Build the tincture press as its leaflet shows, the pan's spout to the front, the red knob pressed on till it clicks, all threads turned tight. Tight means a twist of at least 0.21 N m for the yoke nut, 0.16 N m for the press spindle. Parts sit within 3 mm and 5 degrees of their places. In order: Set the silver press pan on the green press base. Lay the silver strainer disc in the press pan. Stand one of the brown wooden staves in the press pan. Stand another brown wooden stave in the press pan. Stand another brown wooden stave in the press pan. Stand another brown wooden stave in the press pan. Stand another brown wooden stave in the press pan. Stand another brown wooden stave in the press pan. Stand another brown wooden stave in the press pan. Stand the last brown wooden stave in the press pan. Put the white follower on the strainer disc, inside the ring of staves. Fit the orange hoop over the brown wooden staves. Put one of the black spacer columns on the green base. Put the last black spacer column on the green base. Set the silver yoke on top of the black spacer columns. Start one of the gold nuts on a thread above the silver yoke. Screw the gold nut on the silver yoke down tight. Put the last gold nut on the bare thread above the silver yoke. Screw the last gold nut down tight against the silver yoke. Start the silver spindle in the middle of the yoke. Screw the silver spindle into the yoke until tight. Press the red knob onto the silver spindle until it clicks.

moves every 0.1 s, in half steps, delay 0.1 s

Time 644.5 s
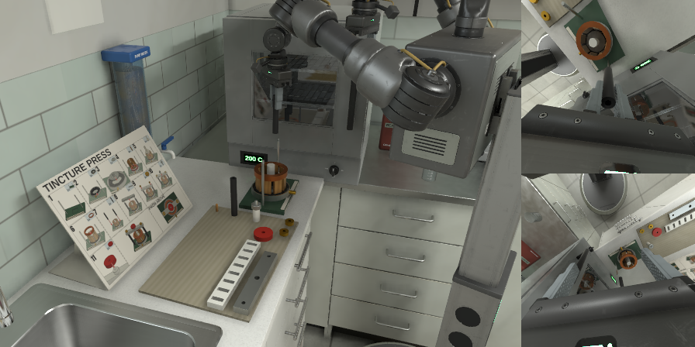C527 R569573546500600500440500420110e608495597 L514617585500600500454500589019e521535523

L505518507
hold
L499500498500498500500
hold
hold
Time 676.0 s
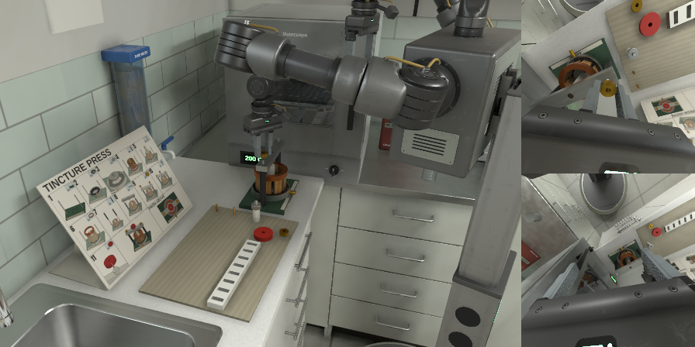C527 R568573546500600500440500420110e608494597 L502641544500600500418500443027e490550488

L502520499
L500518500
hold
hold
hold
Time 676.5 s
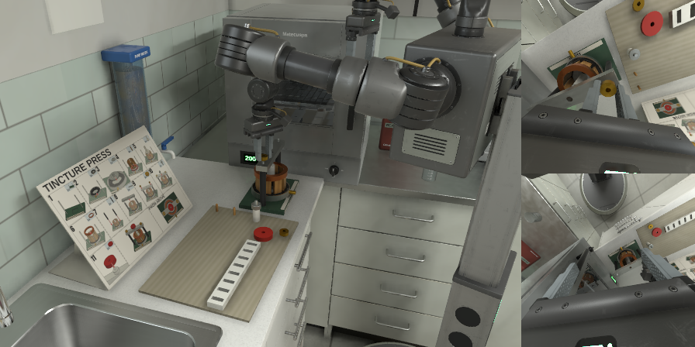C527 R569573545500600500440500420110e607494597 L503644544500600500418500443027e490552489

hold
L500506500
L500502500
L498502501e503492503
L496502501e503492503
L496502499e499500498
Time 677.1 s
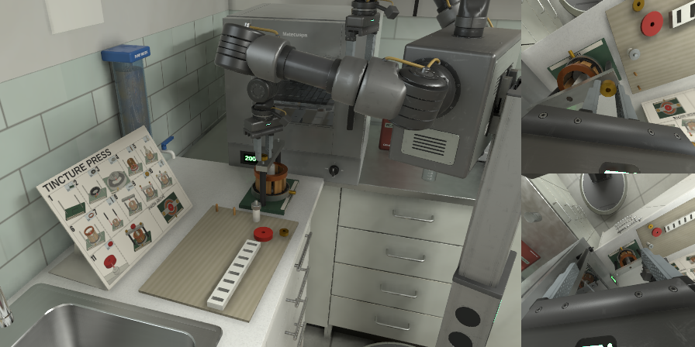C527 R568573546500600500440500420110e608495597 L502644544500600500418500443027e490551489

Le499500498
L501498496
hold
L503500497
L506500498
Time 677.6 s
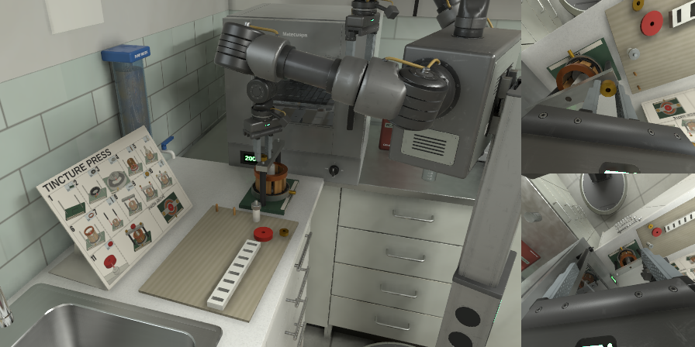C527 R568573546500600500440500420110e608495597 L502644543500600500418500443027e490551488

hold
L506500500
L505500502500500500500
L503500503
L501500504
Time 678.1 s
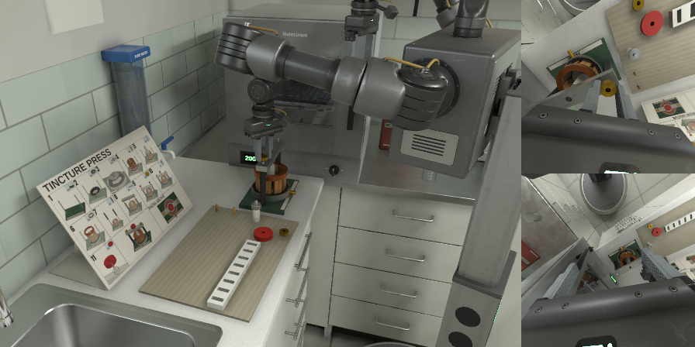C527 R568573546500600500440500420110e608495597 L502644544499600500418500443027e490551489

hold
L499500503
L498500501
L500502500
L502504499
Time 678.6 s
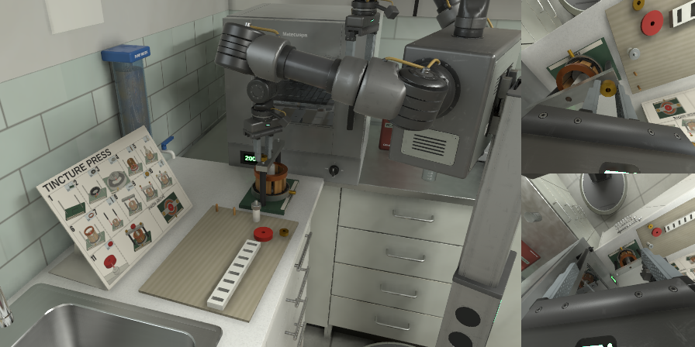C527 R568573546500600500440500420110e608495597 L502644544500600500418500443027e490551489

hold
hold
L502500499
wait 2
L502504499
L503506501500506500500
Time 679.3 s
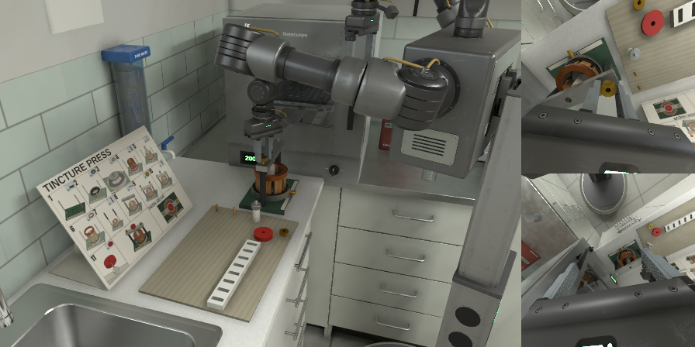C527 R568573546500600500440500420110e608495597 L502645544500600500418500443027e490552489

L503506501500544500500
L504504501500586500500
L503504501500612500500e506482506
L503502501500616500500
L503502501500618500500
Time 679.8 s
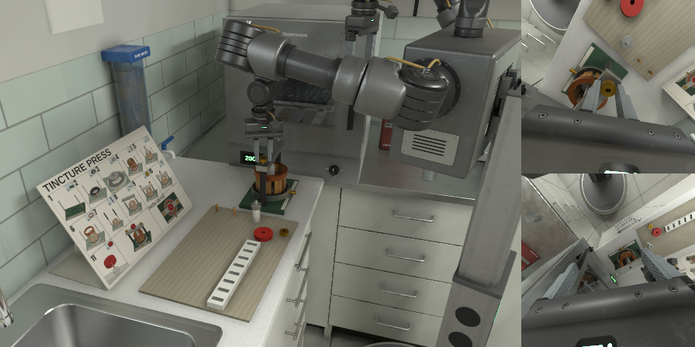C527 R568573545500600500440500420110e608495597 L502645544500600500400500495027e490550489

L503502501500618500500e510478509
L504502501500618500500
L504502501500618500500
L504502501500620500500
L504502501500618500500e513476512
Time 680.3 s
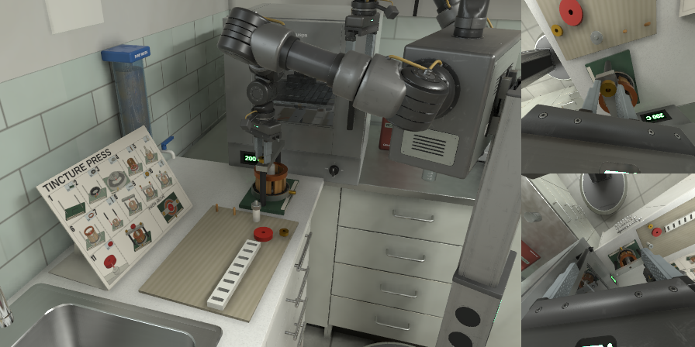C527 R568573546500600500440500420110e608495597 L502645544500600500441500581027e492545491

L503502501500620500500
L503502501500618500500e504494505
L503502501500618500500
L503502501500616500500e498506501
L503502501500618500500
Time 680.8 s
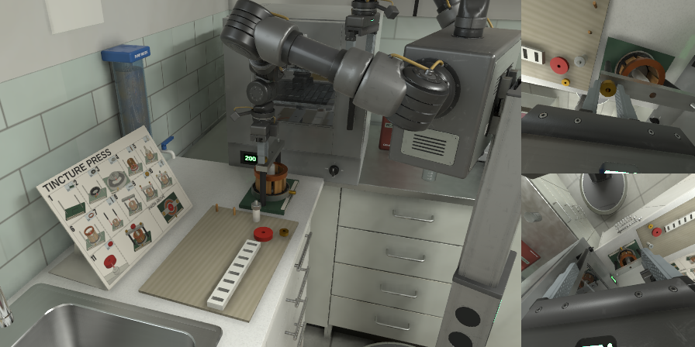C527 R568573546500600500440500420110e608495597 L502645544500600500536500593027e494541493

L504502501500618500500e501500502
L503502501500618500500e497506499
L503502501500618500500
L503502501500618500500e497506499
L503500501500618500500
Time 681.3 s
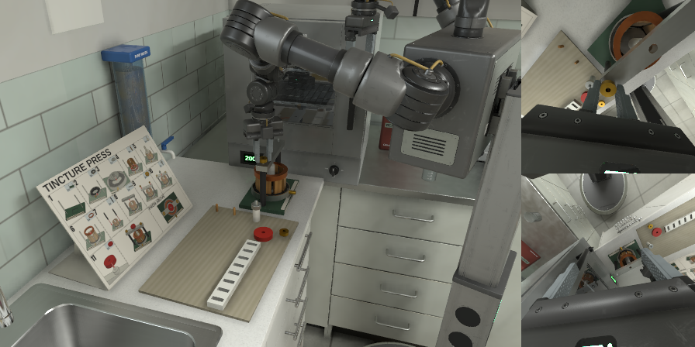C527 R568573545500600500440500420110e608495597 L502645544500600500598500520027e494541493

L503500501500618500500e497506499
L503500501500618500500
L503500501500616500500
L504500501500618500500e500502500
L504500501500618500500
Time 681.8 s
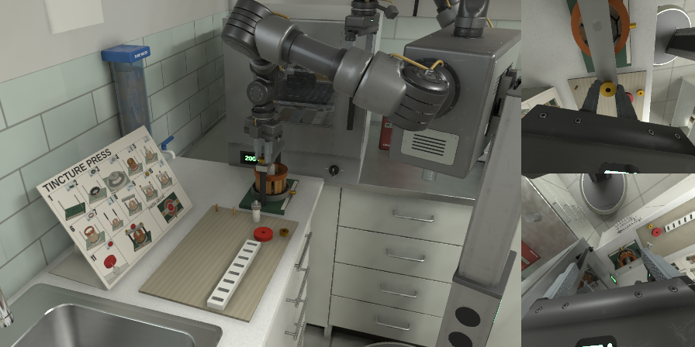C527 R568573545500600500440500420110e608494597 L502645544500600500571500429027e494541493

L504500501500618500500
L504500501499616498500
L504500501499610498500
L504500501500574500500
L504500501500526500510
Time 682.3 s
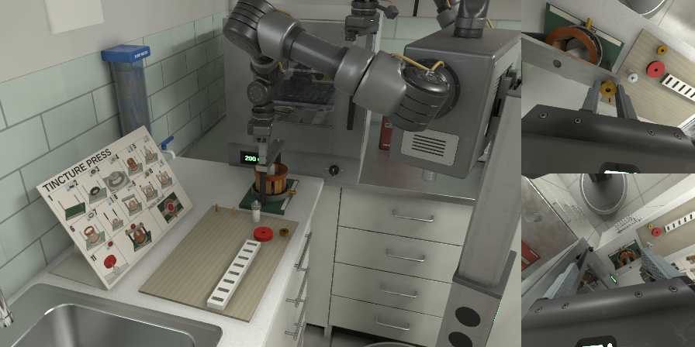C527 R568573546500600500440500420110e608495597 L502646544500600500482500402027e496539494

L504500501499460498507
L504500501499410498500
L502500499500382500500
L500500500500378500500
L498500501500376500500e488520491
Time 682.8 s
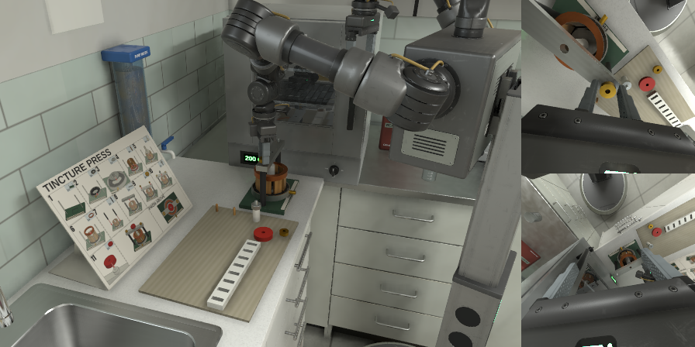C527 R568573546500600500440500420110e608495597 L503646544500600500534500406034e494541493

L497500499500378500500
L500500500500378500500
L502500499500378500500
L500500500500378500500
L500500500498380501500e495518498
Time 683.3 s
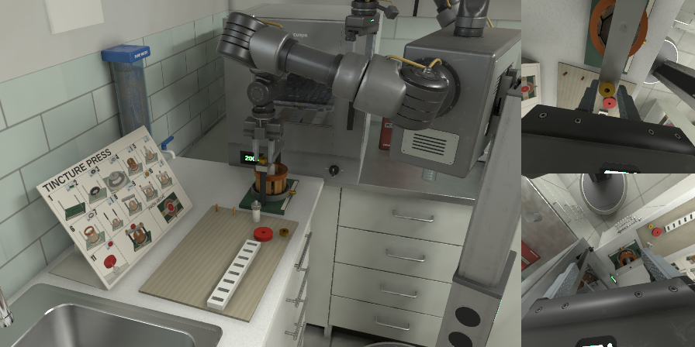C527 R568573546500600500440500420110e607494597 L503645544500600500598500482034e491547491

L500500500498378501500
L500500500500378500500
L501500502501378502500
L502500499500376500500e499504498
L500500500500378500500e503494503
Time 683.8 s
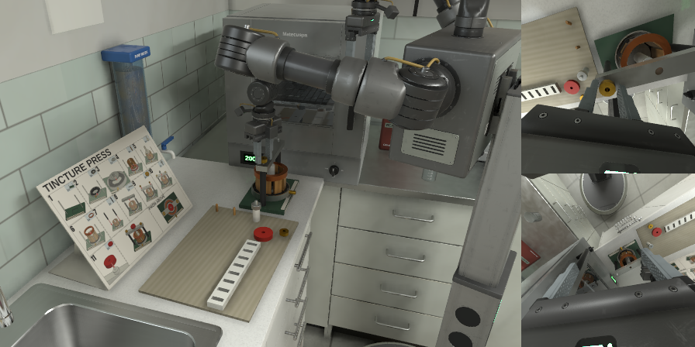C527 R568573546500600500440500420110e608494597 L503645544500600500565500576034e490552489

L500500500500378500500
L500498500500378500500e501498502
L500500500500378500500
L500500500500378500500e501502502
L502502499500376500500e500500500
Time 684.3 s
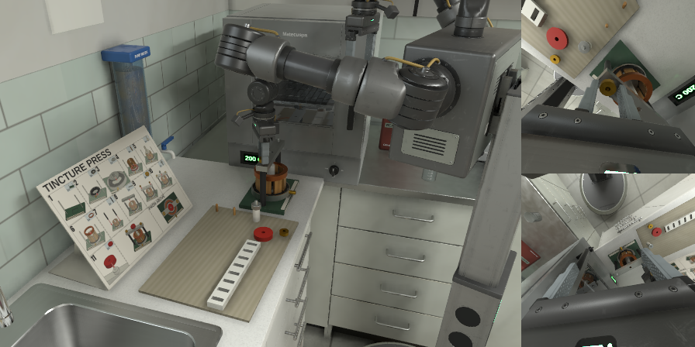C527 R568573546500600500440500420110e608494597 L503645544500600500467500595034e490552489

L500500500500378500500
L502498499500380500500e501502502
L502500499500378500500e500498500
L500500500500378500500e500498500
L500500500499378498500e500500500
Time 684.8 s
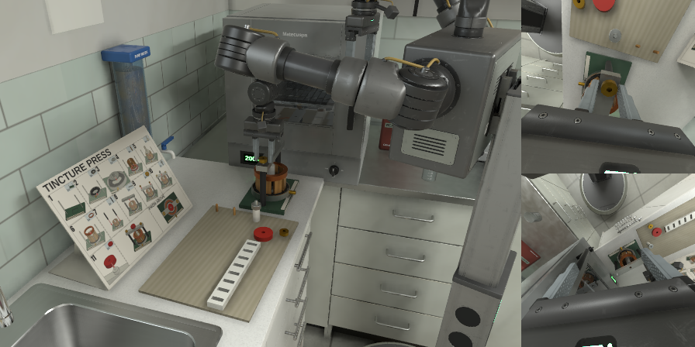C527 R568573546500600500440500420110e608495597 L503646544500600500402500519034e490552489

L500500500499378498500e500498500
L500500500500378500500
L500500500500386500500e497514497
L500500500500424500500
L500498500500466500500
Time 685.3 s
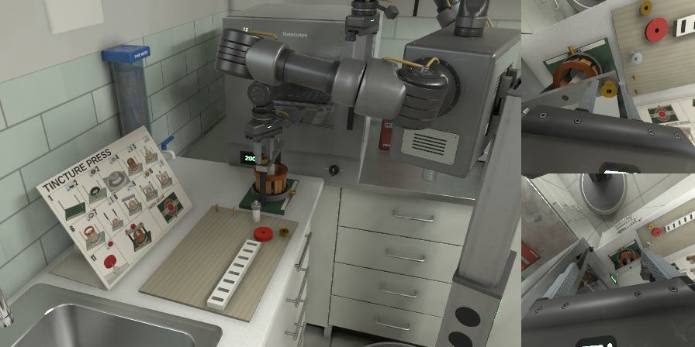C527 R568573546500600500440500420110e607494597 L503646544500600500431500428034e489554489

hold
L502500499500500500484
hold
hold
hold
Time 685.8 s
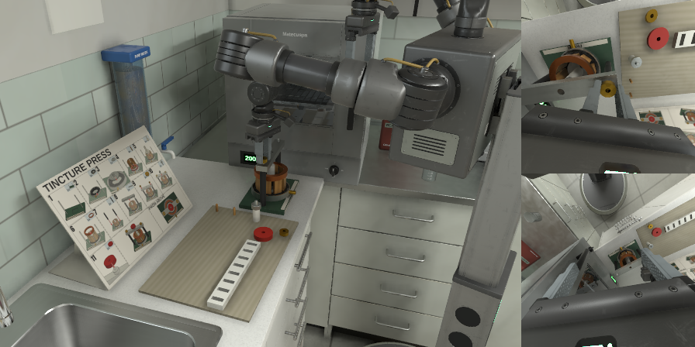C527 R568573546500600500440500420110e608495597 L502646543500600500436500423025e489554489

hold
L503500501500500500492
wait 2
L503500501500548500500
L503500501500594500500e503482501
L503500501500622500500
L503500503500622500500e506478506
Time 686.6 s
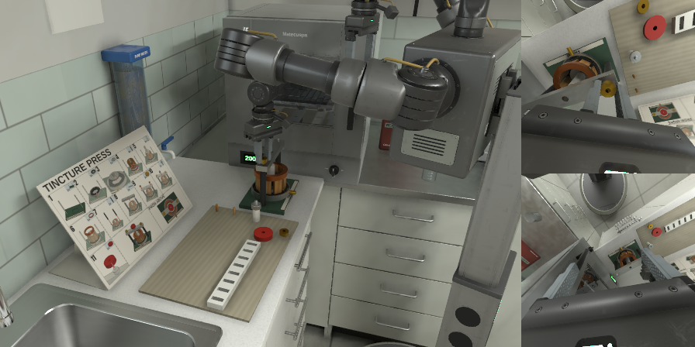C527 R568573546500600500440500420110e608494597 L502646543500600500417500445025e490553489

L503500503500624500500
L503500503500626500500e509474507
L503500503499624498500
L503500503500622500500
L505500502500624500500e512474510
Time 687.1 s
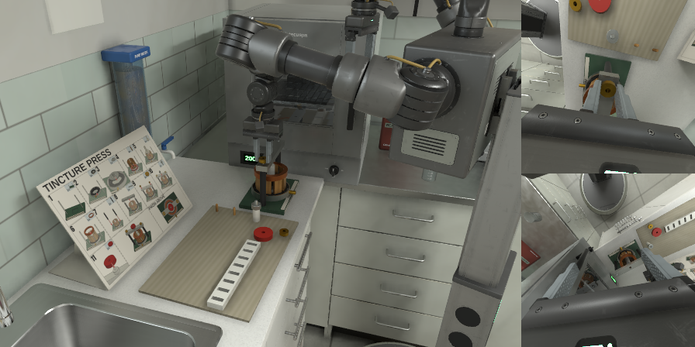C527 R568573545500600500440500420110e608494597 L502646543500600500415500552025e492547491

L505500502499624498500
L505500502499624498500
L505500502500624500500
L505500502500626500500e504494505
L504500501499624498500
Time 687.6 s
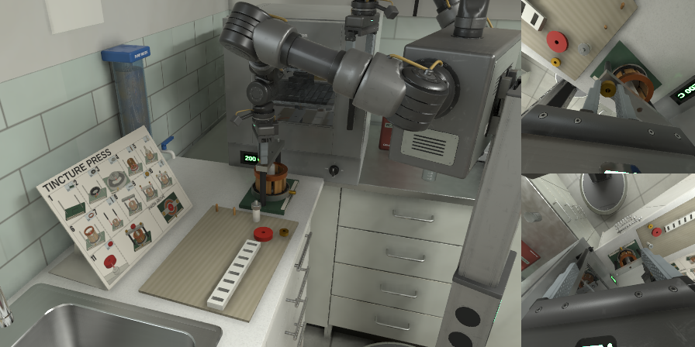C527 R568573545500600500440500420110e608495597 L502646544500600500492500600025e494542492

L504500501499624498500e500500500
L504500501500624500500
L504500501500624500500e497506499
L504500501500622500500
L504500501500624500500e501500502
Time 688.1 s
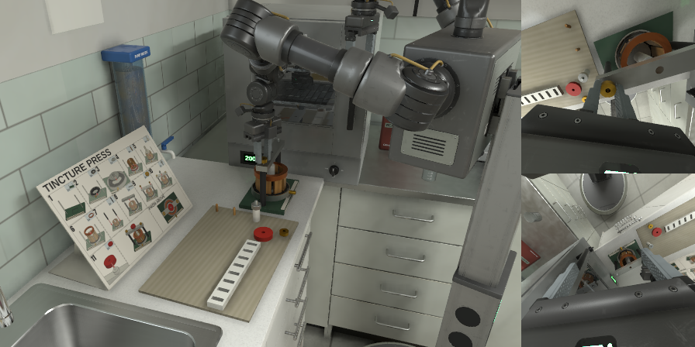C527 R568573546500600500440500420110e608495597 L502646544500600500587500549025e494542493

L504500501500624500500e500500500
L504500499500624500500
L504500499500624500500e497506499
L504500499500624500500
L502500499500624500500e497506499
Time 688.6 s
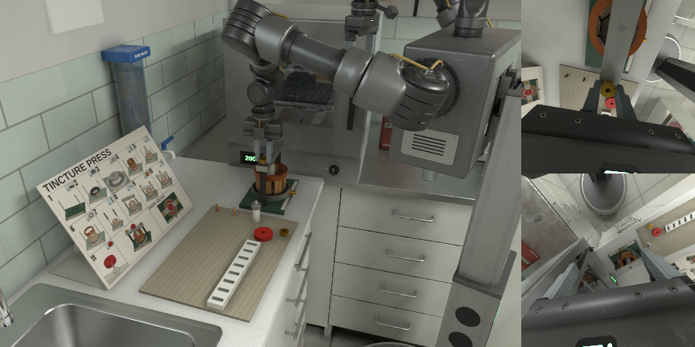C527 R568573546500600500440500420110e608495597 L502646544500600500591500459025e494541493

L502500499500624500500
L502500499500624500500e503496501
L503500501500624500500
L503500501500614500500
L503500501500576500500
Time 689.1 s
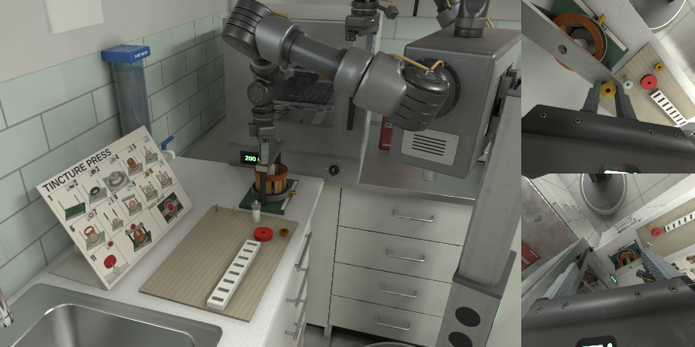C527 R568573546500600500440500420110e608495597 L502646544500600500509500400025e495540493

L503500501500524500510
L503500501500460500509
L503500501500410500500
L500500500500384500500
L499500498500378500500e488522491
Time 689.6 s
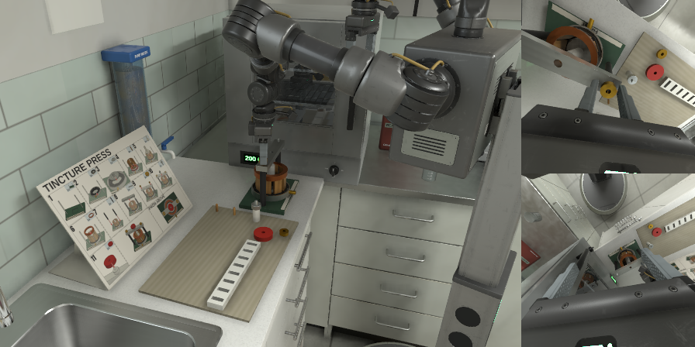C527 R568573546500600500440500420110e608495597 L503646544500600500504500400034e495541493

L497500499500378500500
L500500500500376500500
L500500500500376500500
L500500500500376500500e494516496
L500500500500378500500
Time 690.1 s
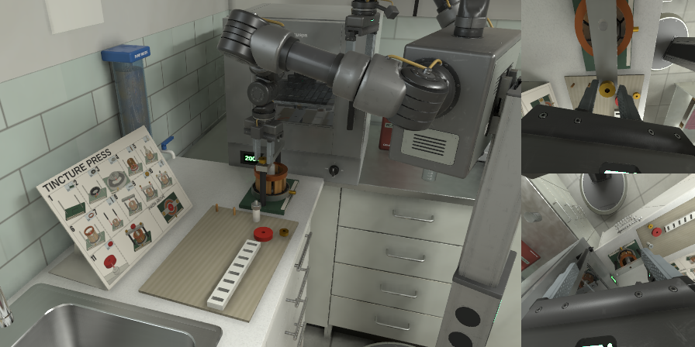C527 R568573546500600500440500420110e608495597 L503646544500600500588500453034e492546491

L502500499500378500500
L502500499500376500500
L500500500500378500500
L500500500500378500500
L500500500498380501500e501502504
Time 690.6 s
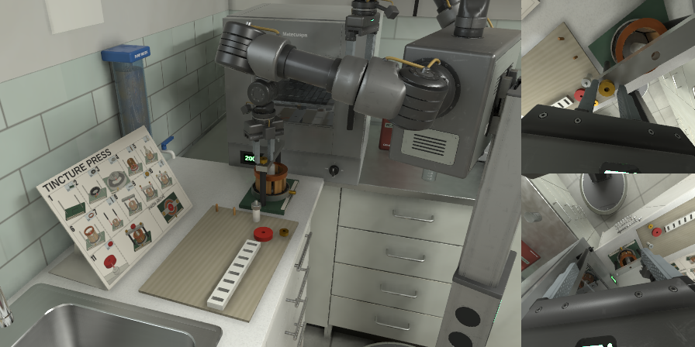C527 R568573546500600500440500420110e608495597 L503646544500600500585500553034e490552489

L500500500498378501500
L501498502500378500500e500502500
L500500500500378500500e499498498
L500500500500378500500
L500500500500378500500e500500500
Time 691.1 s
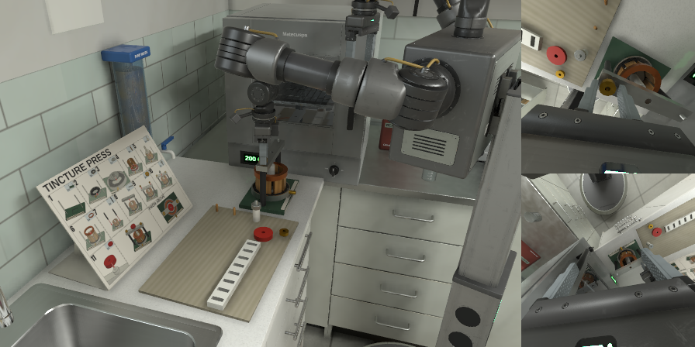C527 R568573546500600500440500420110e608495597 L503646544500600500498500600034e490553489

L500500500500378500500e499498498
L500500500500378500500e500498500
L502500499500378500500e500498500
L502500499500376500500e500498500
L500500500500376500500
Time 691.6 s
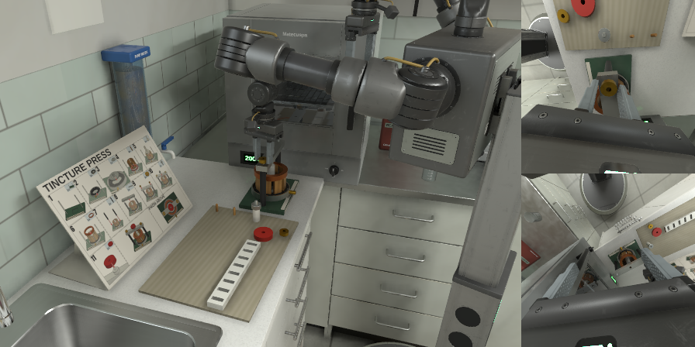C527 R568573546500600500440500420110e607494597 L503646544500600500413500549034e489553489

L500500500500378500500e503494503
L500500500499378498500
L500498500500378500500e500502500
L502500499500386500500
L500500500500424500500
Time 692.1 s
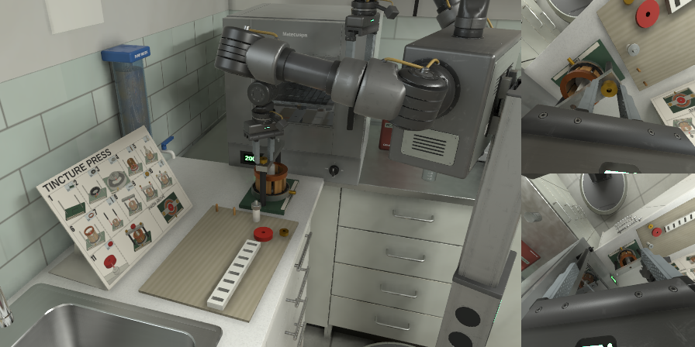C527 R568573546500600500440500420110e608495597 L503646544500600500414500449034e490553489

hold
hold
L502500499500500500483
hold
hold
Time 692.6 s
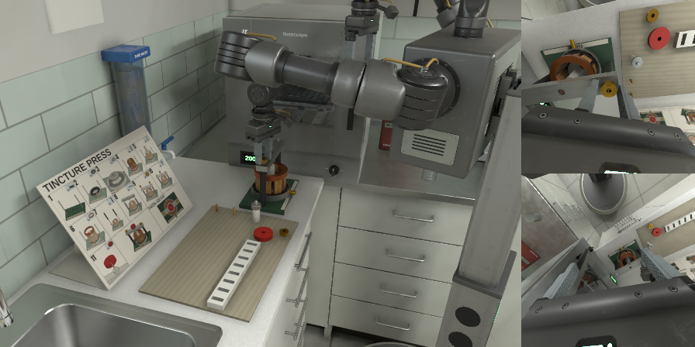C527 R568573546500600500440500420110e608495597 L503646544500600500436500423034e489555489

hold
hold
hold
L503500501500548500500
L503500501500594500500e503484503
L503500501500622500500
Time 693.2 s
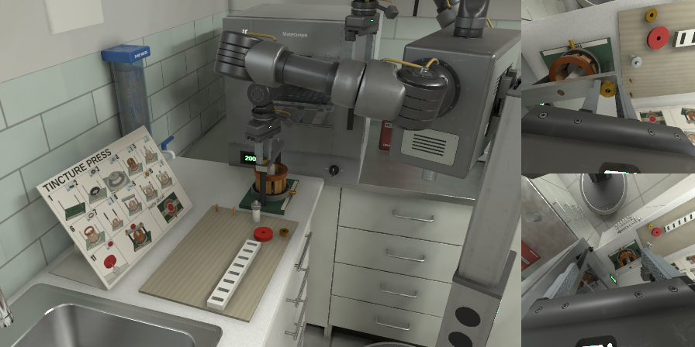C527 R568573546500600500440500420110e608495597 L502646543500600500430500429027e489555489

L503500503500622500500e506476504
L503500503500622500500
L503500503500624500500e509474507
L503500503500626500500
L503500503500626500500
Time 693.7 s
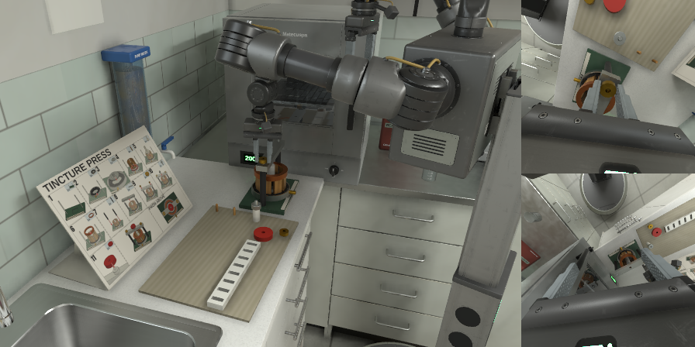C527 R568573545500600500440500420110e608495597 L502646543500600500403500523027e491549490

L505500502500626500500e510476509
L505500502500624500500
L505500502500624500500
L505500502500626500500e512476510
L505500502500624500500e506488506
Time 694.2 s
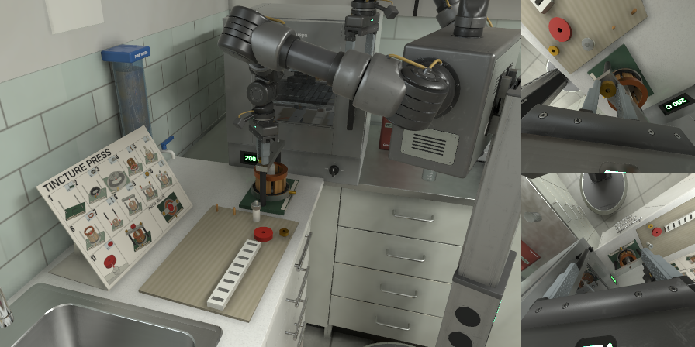C527 R568573546500600500440500420110e607494597 L502646544500600500481500598027e493543492

L504500501500624500500
L504500501499624498500e500502500
L504500501499624498500e501502502
L504500501500624500500
L504500501500624500500e501502502
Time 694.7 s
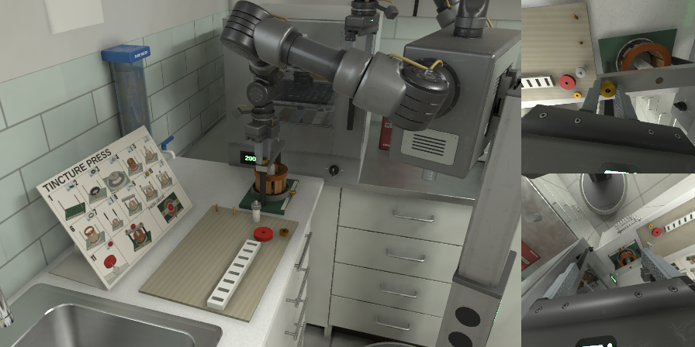C527 R568573546500600500440500420110e608495597 L502646544500600500568500573027e494542493

L504500501500624500500
L504500501500624500500e497506499
L504500499498624501500
L504500499498624501500e498504501
L504500499500624500500
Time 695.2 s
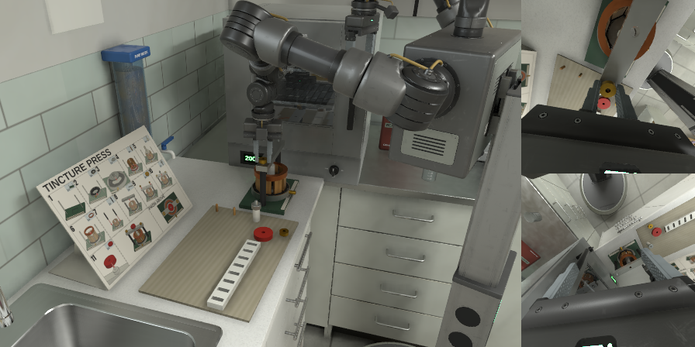C527 R568573546500600500440500420110e608494597 L502646544500600500598500479027e494542493

L502500499500624500500e499500498
L502500499500624500500e500502500
L502500499500624500500
L503500501500624500500
L503500501500616500500
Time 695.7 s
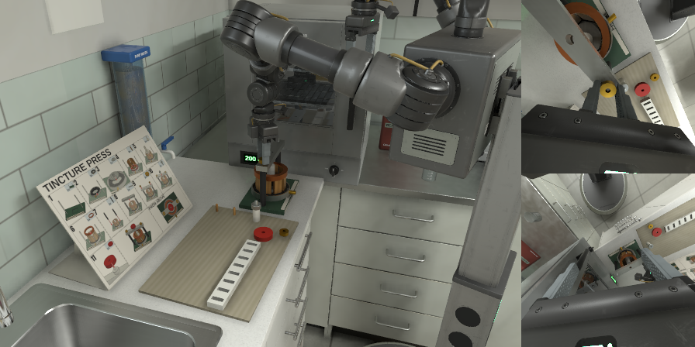C527 R568573546500600500440500420110e608495597 L502646544500600500531500405027e494542493

L503500501500578500500
L503500501500526500510
L503500501500460500507
L501500502500410500500
L500500500500384500500
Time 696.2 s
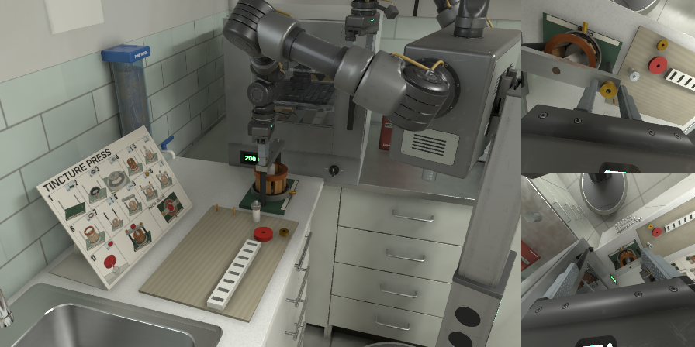C527 R568573546500600500440500420110e608495597 L503646544500600500486500401034e495540494

L499500498500378500500
L499500498500378500500
L500500500500376500500
L501500502500378500500e491520493
L500500500500378500500
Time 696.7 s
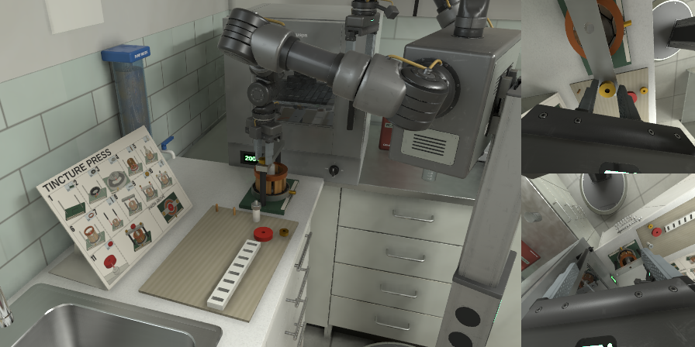C527 R568573546500600500440500420110e608495597 L503646544500600500577500436034e492546491

L500498500500378500500
L500500500500376500500
L500500500500378500500e494520494
L502500499500378500500
L500500500500380500500
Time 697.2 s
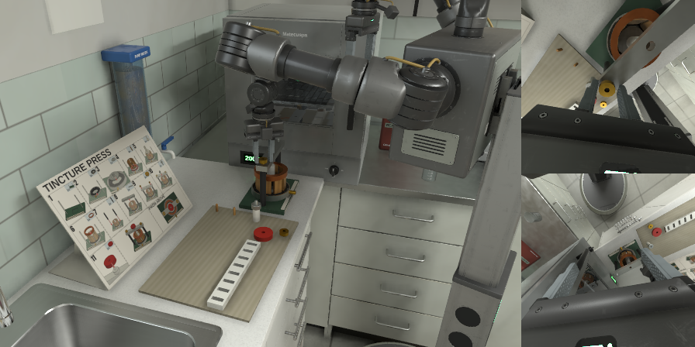C527 R568573546500600500440500420110e608495597 L503646544500600500594500534034e490551490

L500500500500378500500e501502502
L500500500500378500500
L501498502498378501500e501498502
L502500499500376500500e504496505
L500500500500378500500
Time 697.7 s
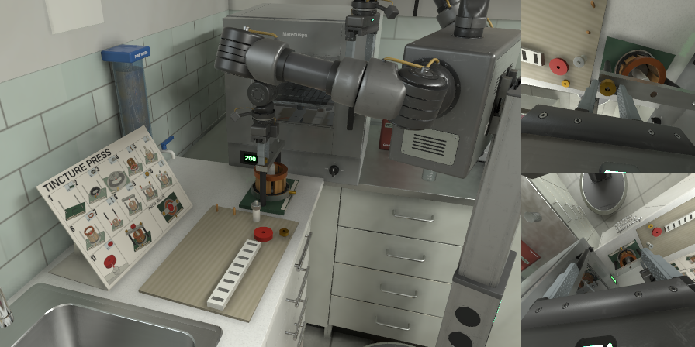C527 R568573546500600500440500420110e608495597 L503646544500600500519500598034e489554489

L500500500500378500500e500496500
L500500500499378498500e501498502
L500500500500378500500
L502500499500378500500e499500498
L502500499500378500500e499498498
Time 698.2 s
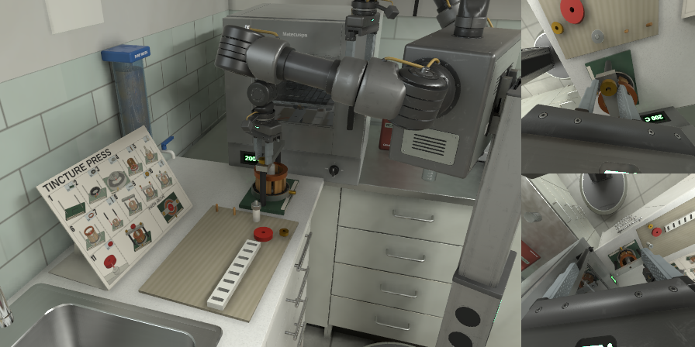C527 R568573546500600500440500420110e608495597 L503646544500600500424500566034e490553489

L500498500500378500500e500500500
L500500500500378500500e500500500
L500500500500380500500e500500500
L500500500499378498500
L500500500499384498500
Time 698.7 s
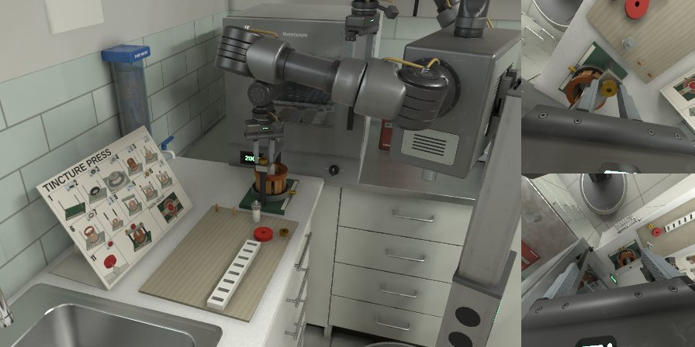C527 R568573546500600500440500420110e608495597 L503646544500600500405500469034e490553489

L500500500500422500500
hold
L502500499500494500500
L502500499500500500484
hold
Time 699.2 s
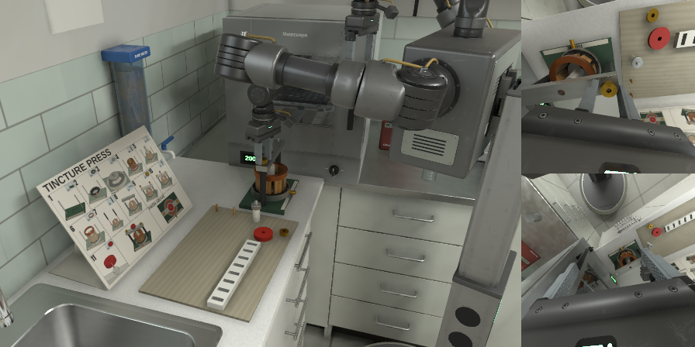C527 R568573546500600500440500420110e608495597 L503646544500600500436500423034e489556489

hold
hold
hold
hold
hold
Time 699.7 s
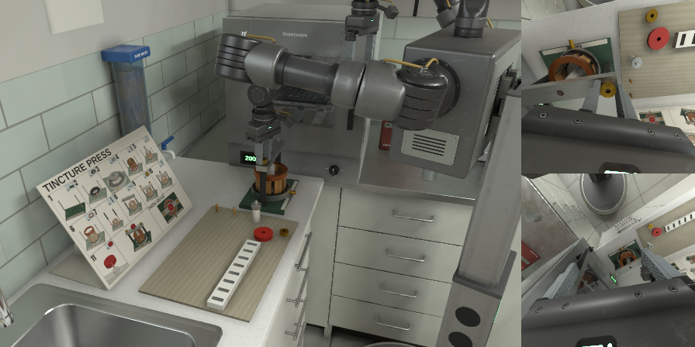C527 R568573546500600500440500420110e608495597 L502646543500600500436500423027e489556489

hold
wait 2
L501500502500546500500e503484503
L501500502500594500500
L501500504500622500500
L503500503500620500500e506478504
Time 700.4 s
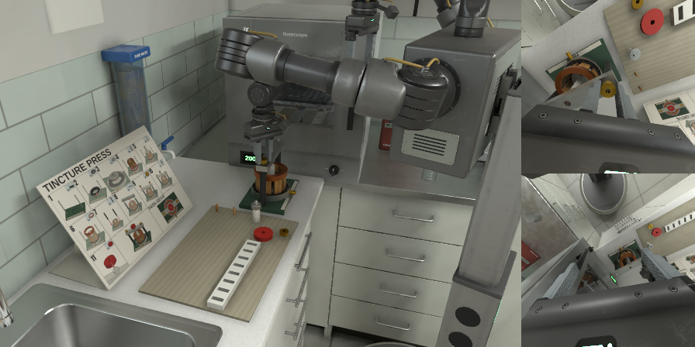C527 R568573545500600500440500420110e608494597 L502646543500600500411500454026e489554489

L503500503500622500500
L503500503500622500500
L503500503500622500500e509474507
L503500503499622498500
L505500502500624500500
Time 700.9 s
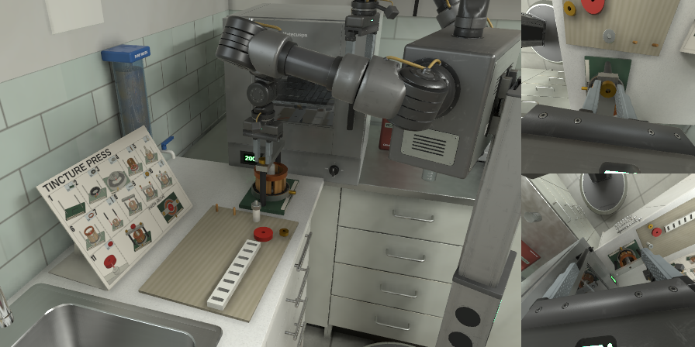C527 R568573545500600500440500420110e608495597 L502646543500600500415500553026e491549490

L505500502500622500500
L505500502500622500500e512474510
L505500502499622498500
L505500502499624498500e506486506
L505500502499624498500
